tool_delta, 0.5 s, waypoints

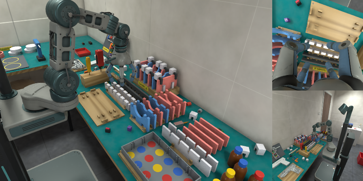R -73 522 960, 0 100 -1, -8 1 100, 80, tips 0 -47 158, 52 0 158, 0 52 158, -52 0 158. Base. Camera 699, 0 53 85, 100 -1 0

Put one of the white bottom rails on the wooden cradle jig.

R527564582499500530464t500516500i480500500m500480500r520500500 B500500500
